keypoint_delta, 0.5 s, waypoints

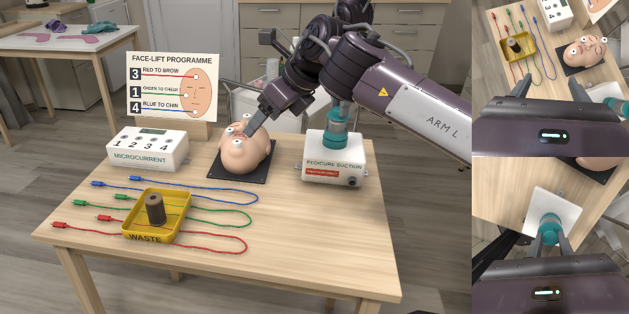R 239 366 762, 0 100 0, -26 0 96, 31. L 42 314 606, -45 82 35, 61 0 79, 75. Base. Camera 551, -2 55 84, 100 4 0

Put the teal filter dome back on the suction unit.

R502501500461500485538500515 L501500500 B500499500
